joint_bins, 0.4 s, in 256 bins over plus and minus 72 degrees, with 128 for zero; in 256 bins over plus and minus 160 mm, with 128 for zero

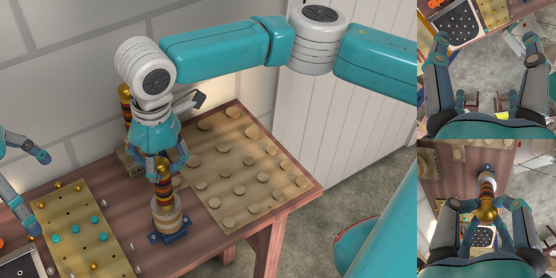R joints 91 19 -63 71 87 -99 -50, 487 4 201, 0 1 -100, -49 87 1, 27, tips 0 -20 122, 21 0 122, 0 21 123, -20 0 122. L joints 118 58 -93 75 -60 98 -50, 508 249 374, 0 0 -100, 0 -100 0, 126, tips 0 73 123, 73 0 123, 0 -73 123, -73 0 123. Torso joints 440. Camera 109 336 819, 42 -52 -74, -79 -61 -2

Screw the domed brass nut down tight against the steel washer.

128 128 127 128 129 129 184 25 128 128 128 128 128 128 128 128 128 128 128 128 128 128 128 128 128 128 128 255 128 128 128 128 128 128 128 128 128 128 128 128 129
